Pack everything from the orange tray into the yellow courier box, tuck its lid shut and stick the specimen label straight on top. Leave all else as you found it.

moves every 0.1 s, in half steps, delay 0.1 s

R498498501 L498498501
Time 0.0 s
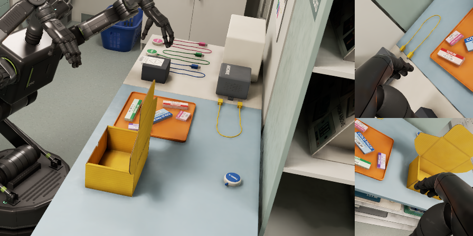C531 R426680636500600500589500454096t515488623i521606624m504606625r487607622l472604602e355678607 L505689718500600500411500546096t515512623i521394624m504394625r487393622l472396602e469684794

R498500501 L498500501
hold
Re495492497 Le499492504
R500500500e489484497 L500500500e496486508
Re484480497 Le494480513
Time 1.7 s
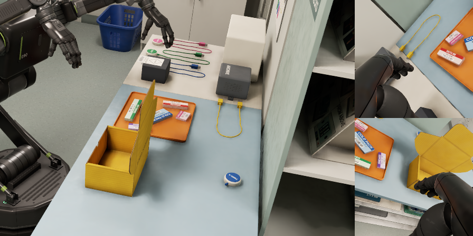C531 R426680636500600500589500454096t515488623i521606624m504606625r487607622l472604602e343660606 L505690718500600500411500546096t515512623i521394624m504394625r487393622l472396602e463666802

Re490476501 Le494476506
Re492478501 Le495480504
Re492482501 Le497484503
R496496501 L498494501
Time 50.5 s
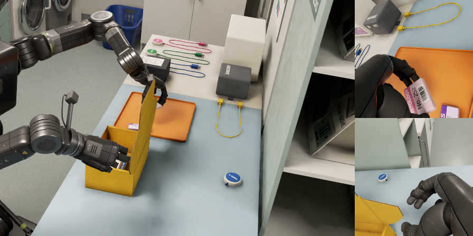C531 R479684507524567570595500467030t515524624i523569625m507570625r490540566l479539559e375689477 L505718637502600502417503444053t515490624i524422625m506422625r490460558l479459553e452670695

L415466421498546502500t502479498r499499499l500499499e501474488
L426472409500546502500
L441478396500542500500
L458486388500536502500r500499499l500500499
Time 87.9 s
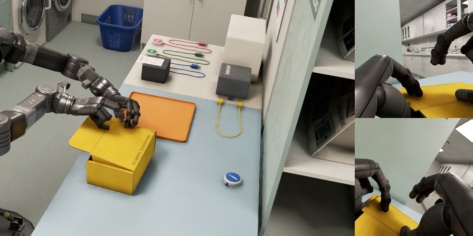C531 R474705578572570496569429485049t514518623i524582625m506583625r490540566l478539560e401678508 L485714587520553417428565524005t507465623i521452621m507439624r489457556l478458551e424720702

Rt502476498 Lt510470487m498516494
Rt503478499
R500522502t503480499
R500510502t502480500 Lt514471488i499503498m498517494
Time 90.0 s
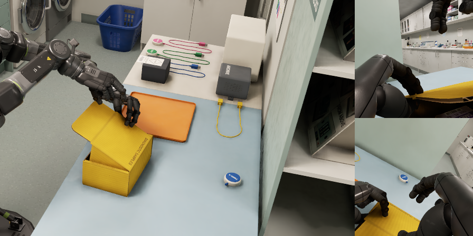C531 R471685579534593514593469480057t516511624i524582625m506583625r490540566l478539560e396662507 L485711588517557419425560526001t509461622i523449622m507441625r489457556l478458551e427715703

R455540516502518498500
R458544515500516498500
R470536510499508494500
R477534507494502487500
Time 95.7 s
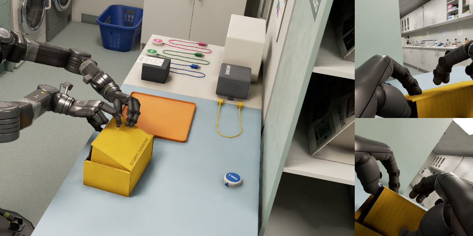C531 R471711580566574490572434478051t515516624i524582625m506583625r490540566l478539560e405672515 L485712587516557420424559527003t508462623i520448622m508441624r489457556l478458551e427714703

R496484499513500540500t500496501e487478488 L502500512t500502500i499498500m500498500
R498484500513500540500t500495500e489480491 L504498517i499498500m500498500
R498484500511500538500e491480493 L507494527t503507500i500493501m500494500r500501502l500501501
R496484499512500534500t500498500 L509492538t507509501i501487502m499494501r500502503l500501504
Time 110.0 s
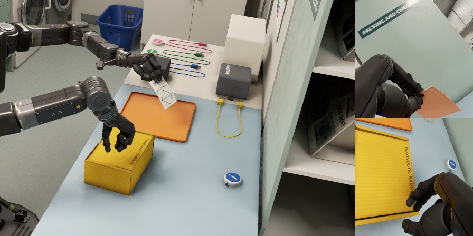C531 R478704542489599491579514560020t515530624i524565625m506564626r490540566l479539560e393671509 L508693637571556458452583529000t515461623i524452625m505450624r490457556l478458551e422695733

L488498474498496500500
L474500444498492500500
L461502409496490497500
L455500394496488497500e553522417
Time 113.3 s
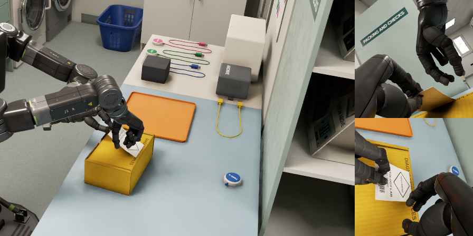C531 R485708554488599492579514560020t515530624i524565625m506564626r490540566l479539560e400672516 L476708571583550476450586505000t514461623i523452625m505449624r490457556l478458551e438713662

R531530553 L479540507e491522503
R521542535 L485534506
R510544518 L491522505
R501536510
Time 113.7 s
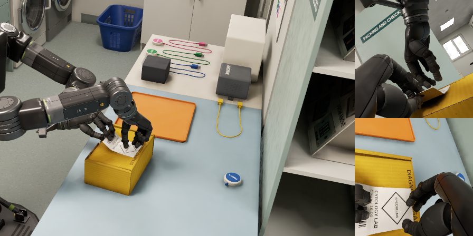C531 R491715563488599492579514560020t515530624i524565625m506564626r490540566l479539560e407674524 L472716572583550476450586505000t514461623i524452625m505449624r490457556l478458551e436718663

R493522503
R489510504 L498498502
R481508505
R473508508m500502500
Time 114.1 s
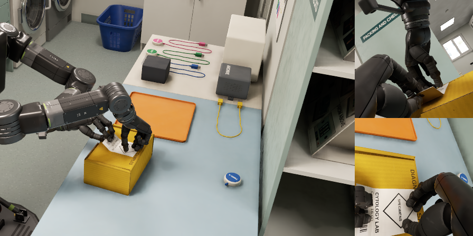C531 R490718564490599492579513560019t515530624i523563625m506563625r490540566l479539560e406676523 L472717572583550476450586505000t514461623i524452625m505449624r490457556l478458551e436718663

R466508509
R466508511i501502501e487496482 Lt501486495i496510496
R474508508m500502501
hold
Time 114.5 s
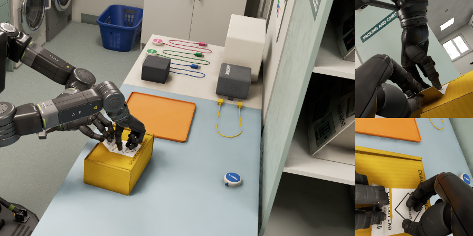C531 R485718565490599492579513560019t515530624i523563625m506564625r490540566l479539560e404676519 L472717572583550476450586505000t514461623i524452625m505449624r490457556l478458551e436718663

Ri501503501
hold
hold
Ri501504501 L500496502t501493498i498505499m500503499
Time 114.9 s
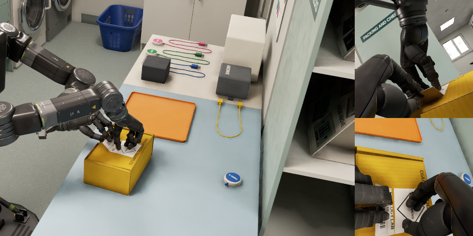C531 R485718566490599492579513560019t515530624i523563625m506564625r490540566l479539560e403676518 L472717572583550476450586505000t514462623i524453625m505450624r490457556l478458551e436718663

L500494502502500500500t501500500i500499500m500501500
Rm500501501 L502494500500500500500t500501500m500499500
Ri501504501 L504494501t500501500i500498501m500498500
L508494499t500502500i500497501m500497500
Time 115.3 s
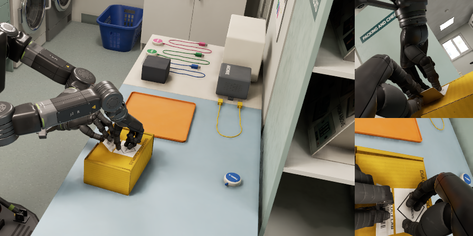C531 R484718565490599492579513560019t515530624i523563625m506565625r490540566l479539560e403676518 L472716572583550476450586505000t514464624i523453625m505449625r490457556l478458551e436718663

Ri501505501 L510494499t500502500i501493502m500496500
Rm501501502 L512494498t501506500i500494499m500493500r500500503l501502502
L512496498t501508500i501486500r500501504l500501503
L512496498t501510501i500488500m501496500r500502507l501502506
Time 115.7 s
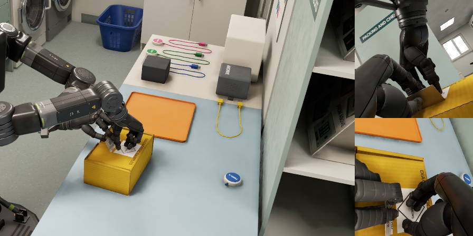C531 R484718565490599492579513560019t515530624i524564625m506564625r490540566l479539560e403676518 L474715572583550476450586505004t514464623i523448625m505443625r490458558l478459552e436718663

L512498498t501510502i500493500
L512500498t501510503m501499501r500499503l500500503
Rm500503501 L510502498t501510503i500502500r500500502l500500502
Lt501511502r500500502l500500502
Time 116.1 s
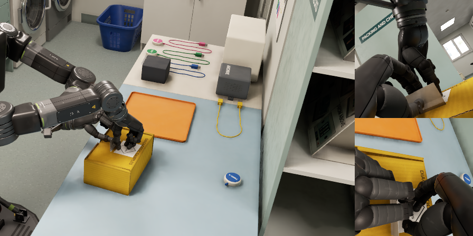C531 R484718566490599492579513560019t515530624i524564625m507563625r490540566l479539560e403676518 L477714571583550476450586505013t515467623i523439625m506440625r490459563l478460557e436717663

L500502500t501506502r500501502
Rm500503501 L491504503t501500500i500502499m500504498
L481504507t501492498i499504498m500507497r500500499l501500499
Ri501504502 L470504510t501486496i499507497m499507496r500500497l501500497e500504502
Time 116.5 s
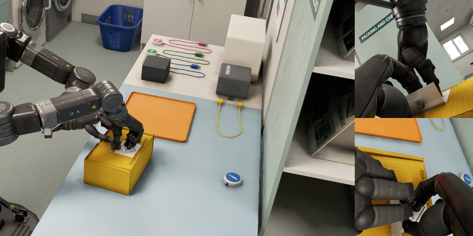C531 R484718566490599492579513560019t515530624i524564625m506563625r490540566l479539560e403676518 L476715571583550476450586505011t515467623i524441625m506441625r490459565l478461559e436717663

Rm500504502 L466500513t501493499i500503500m500503499e500502502
L462496513t500497500i500499501m500499501r500500497l500500498e498504502
L459492514498500500500t500502501i501494502m500493503r500500502l500500502e496506501
Ri501506501 L470492510m500494502r500500502l500500502
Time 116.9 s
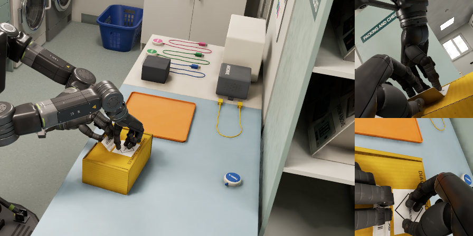C531 R484718566490599492579513560019t515530624i524562626m506564625r490540566l479539560e403676518 L471716573583550476450586505008t515467624i523444624m506445624r490459562l479461556e436718663

Ri501507501m500504501 L483494506t500499500
Lr500500502l500500502
Ri501507501 Lt500496499
hold
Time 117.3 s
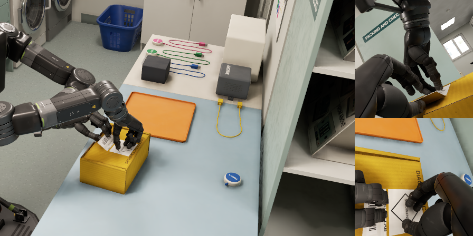C531 R484718566490599492579513560019t515530624i524563625m506564625r490540566l479539560e403675518 L468716574583550476450586505015t515469625i524440625m506440625r490460565l478461559e435719663

Rm500504502 L502496500t500496499
Ri500507502 L511496496t500496499
Ri500508502 L519496495
L519496495
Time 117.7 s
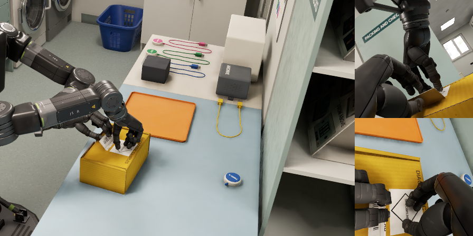C531 R484718566490599492579513560020t515530624i524564626m506565625r490540566l479539560e403676518 L469715573583550476450586505010t515464624i524440625m506440625r490460566l478461560e436719663

Ri500507501 L517498496
L514498498t500503501
L512498498t500505501
L512498498
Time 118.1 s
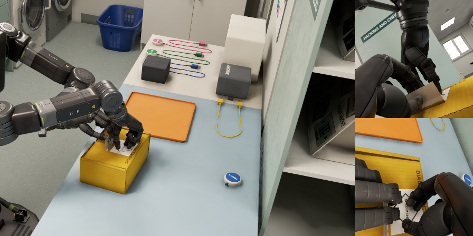C531 R484718566490599492579513560020t515530624i523565625m506564625r490540566l479539560e403676519 L472715572583550476449586505008t515462623i524440625m506439625r490460566l478461560e436718663

Ri501506501 Lt499507501
L506500501t500507502m500502499
L499502504
Ri501505501 L491504507t500507502
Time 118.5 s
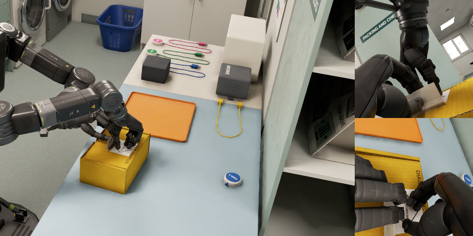C531 R484718566490599492579513560020t515530624i523565625m506565625r490540566l479539560e403676519 L473714572583550476449586505011t515464623i524439625m506438626r490460566l478461560e436718663

L478506509m500503499e500502502
L470504512t499507502m500501500e500502502
L466504513t499507502e500504502
L464502513m500499500
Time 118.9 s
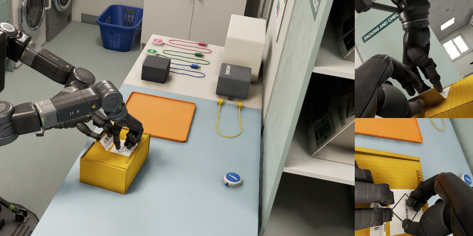C531 R484718566490599492579513560020t515530624i524565625m506564625r490540566l479539560e403676519 L469715573583550476449586505015t515470625i524439625m506441625r490460566l478461560e436718663

L466496511
Ri501505502 Lt499499499
Lt499498499
hold
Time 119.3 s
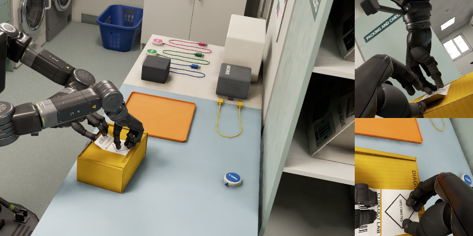C531 R484718566490599492579513560020t515530624i524564625m506564625r490540566l479539560e403676518 L465716575583550476449586505017t515472626i524439625m506440625r490460566l478461560e435720664

Lt499496498
Rm501504501 L496494501t500495498
Ri500505501 L504496499t500495498
L515494496t500495499
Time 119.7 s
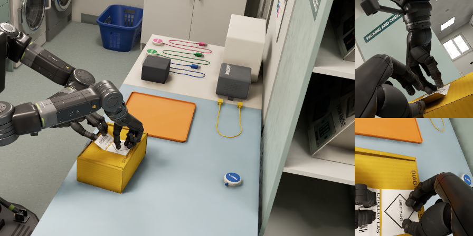C531 R484718566490599492579513560020t515530624i524564626m506565625r490540566l479539560e403676518 L465716575583550476449586505015t515469624i524439625m506440625r490460566l478461560e435720664

L519494495
Rm500503501 L519496495
L515498496
Rm500502501 L512498498t500504501
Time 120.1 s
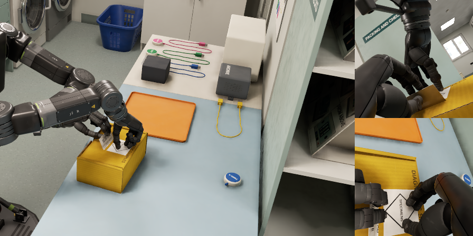C531 R484718566490599492579513560021t515530624i524565626m507566625r490540566l479539560e403676518 L468715574583550476450586505007t515461623i524439625m506440625r490460566l478461560e435719663

L512500498t500506502
L510500498t499507502
Ri500504501m500502501 Lt499508502
Lt499509503m500501500
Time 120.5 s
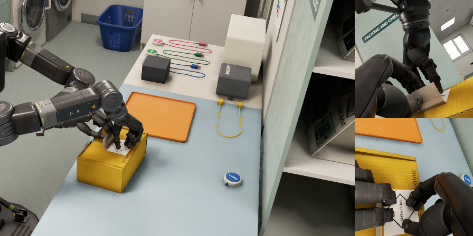C531 R484718566490599492579513560020t515530624i524565626m507565625r490540566l479539560e403676519 L470714573583550476450586505008t515462623i524439625m506439625r490460566l478461560e436719663

R498510498 L493502505t499509503
Rm500501501 L483504508t499509503e500500502
L472506512t499510502e500502502
L468506513
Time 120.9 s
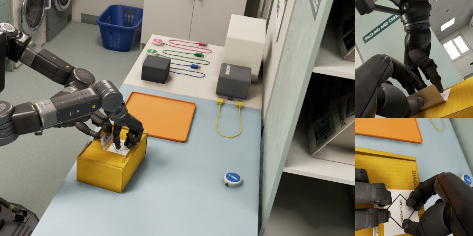C531 R484718566490599492579513560020t515530624i524565626m506565625r490540566l479539560e403676519 L468714574583550476450586505010t515465625i524439625m506440625r490460566l478461560e436719663

Ri500504500 L464504513
L464498511
L468496509t500500499
Lt499499499
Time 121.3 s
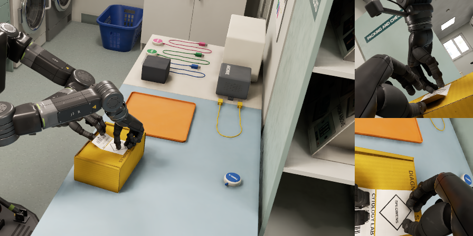C531 R484718566489599492579513560018t515530624i523563624m506563625r490540566l479539560e403676518 L463716576583550476449586505018t515472626i524439625m506440625r490460566l478461560e435720664

Ri501506502 Lt499498499
Rm500504502 Lt499497499
Lt499496499
Ri501506502m500504502 L496494501501500504500t500495499
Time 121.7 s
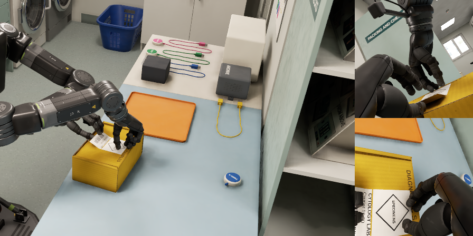C531 R484718566490599492579513560019t515530624i523563625m506563625r490540566l479539560e403676518 L462716576583550476450586505017t515471625i524439625m506440625r490460566l478461560e435721664

Rm499505502 L498494500504500511500t500495499
Ri501506502 L500494500505500519500t500495499
L502492500508500527500e503488492
Rm500504501 L504492501511500534500t500497499e504484488
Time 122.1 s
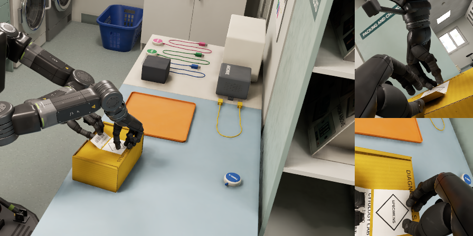C531 R484718566490599492579513560019t515530624i524564625m506564626r490540566l479539560e403676518 L462716576579558478442581507012t515467624i524439625m506440625r490460566l478461560e435720663

L506492499513500536500e504484484
Ri501507502m501504501 L504494499513500538500e503488482
L504494501513500538500
Rm501503501 L506496499513500538500
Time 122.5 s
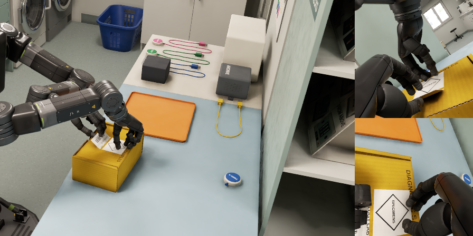C531 R484717566490599492579513560020t515530624i524563626m506565625r490540566l479539560e403676518 L462716576561577484424563513010t515465624i524439625m506440625r490460566l478461560e435718660

L506496501513500538500t500501500
L506498501513500538500e503476480
Rm500502501 L504498501513500536500t500502501e508462485
Ri501508501m500501501 L504498501510500528500
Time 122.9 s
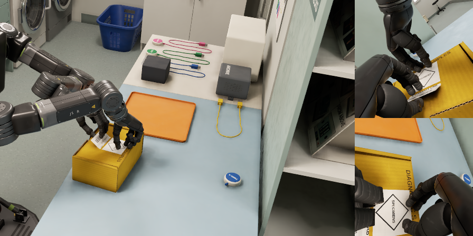C531 R484717566490599492579513560020t515530624i524563626m506566626r490540566l479539560e403676518 L463716575539592491410540518011t515465624i524439625m506440625r490460566l478461560e436715656

Le507480495
hold
Rm500501501
hold
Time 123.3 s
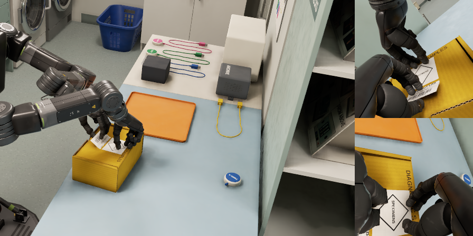C531 R484718566490599492579513560020t515530624i524564625m506565625r490540566l479539560e403676518 L463716575531595494407531519012t515467625i524439625m506440625r490460566l478461560e437710655

hold
L495500503
Ri501508501 L493500503
L491500505
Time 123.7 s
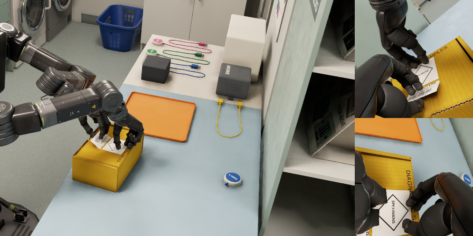C531 R484717566490599492579513560020t515530624i524564625m506565625r490540566l479539560e403676518 L462716576531595494407531519012t515467625i524439625m506440625r490460566l478461560e437710655

Rm500500501 L489500506
Ri501507502 L487500506
L489500504
hold
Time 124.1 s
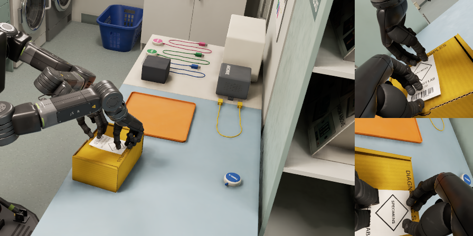C531 R484717566490599492579513560020t515530624i524565625m506565626r490540566l479539560e403676518 L460717576531595494407531519012t515467625i524439625m506440625r490460566l478461560e437711655

hold
Ri501506501m500501500
Rm500500499
hold
R492510499t500494500i501512501m500506500 L496490514497500493500t500505500i500495500m500495500
R486510496498502502500t500489500i500519500m500511500 L493474533492500483500t500511500i500489500m500489500
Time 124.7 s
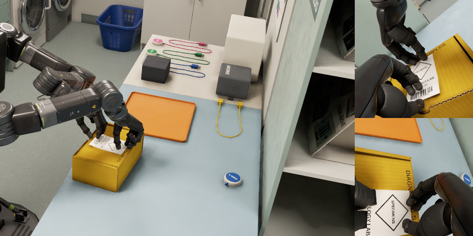C531 R484717566490599492579513560020t515530624i524565625m506565625r490540566l479539560e403676518 L460717576531595494407531519012t515467625i524439625m506440625r490460566l478461560e437711655

R476508496t500484500i500526499m500515500 L499460561490500474500t500516500i500485500m500484500
R469508502498502502500t500482500i500532498m500519500 L512452583490500472500t500518500i500483500m500483500
R463510507t500482500i500534496m500524499 L528450597492500474500t500518500i500483500m500482500e518488600
R458510512t500485500i500529496m500524499 L537452603493500477500t501518500i500482500m500483500e514486609
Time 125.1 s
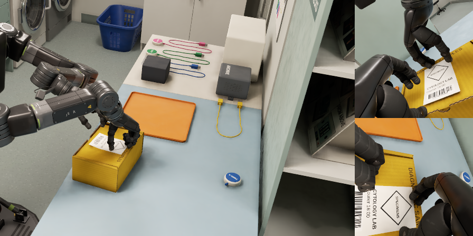C531 R481717565490599492580512559052t515514625i523583624m506580625r490540566l479539560e401675515 L460710586544589489413546517043t514482625i524424625m506424625r490460566l478461560e439711665

R454512513i501522495m501520499 L541452603493500479500t501513500m500487500e506486612
R449510515i501498502m502514500 L541454603495500481500e498492611
R446510512i501485505 L537456590494500485500e491492600
R443512514i500483505m503501502 L530466573496500487500e488494581
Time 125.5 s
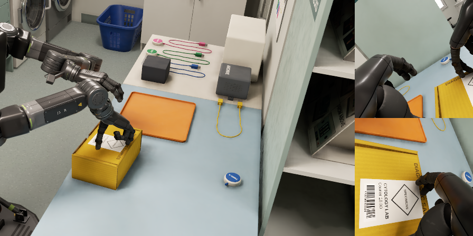C531 R474717566492599492580511559094t515499625i523612620m504604623r490540566l479539560e396675510 L469701605557581485420559515079t515500625i524407625m506406626r490460566l478461560e440709686

R444510512i500489502m504495503 L517478547497500491500e490496553
R442510512i500493501m504490503 L507490521e494498523
R444512510i500495501m504486504
R446512508i500497500m504483503
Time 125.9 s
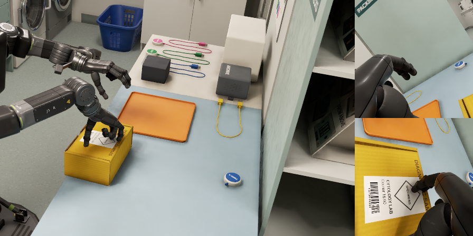C531 R464717569492599493580510559089t515499625i524595625m505611623r490540566l479539560e391675506 L473696616562577483424564513080t515501625i524406625m506405626r490460566l478461560e438708698

R455512505m503481503
R463512503i500501500m503480502
R474500500m501482502
R482476497m501485501
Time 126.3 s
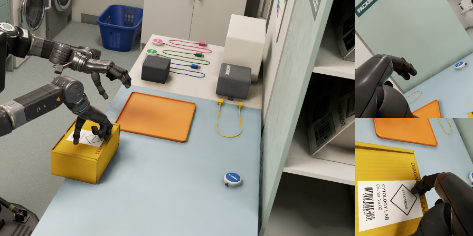C531 R457717570493599493580510559082t515499625i524593625m507599625r490540566l479539560e387674503 L473696616562577483424564513080t515501625i524406625m506405626r490460566l478461560e438708698

R484448487m500489501e494472501
R478420472m499500500e479464493
R465418452m498507500e461470480
R453430436m498509500e448484472
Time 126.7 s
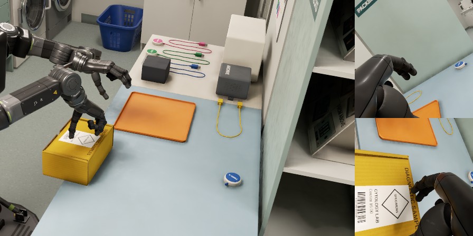C531 R453709568490599492580513559076t515499625i524594626m508585626r490540566l479539560e385670502 L473696616562577483424564513080t515501625i524406625m506405626r490460566l478461560e438708698

R448438428m499506499e440492469
R446444425e440496471
R453450434e445496476
R463460450
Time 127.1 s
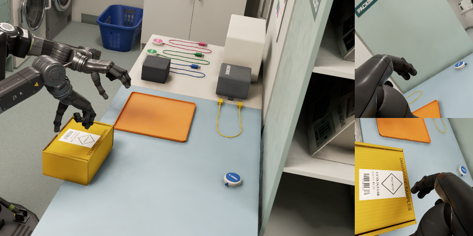C531 R444696554490599492580513559080t515499625i524594626m506594625r490540566l479539560e373668496 L473696616562577483424564513080t515501625i524406625m506405626r490460566l478461560e438708698

R476472470
hold
hold
R500498502
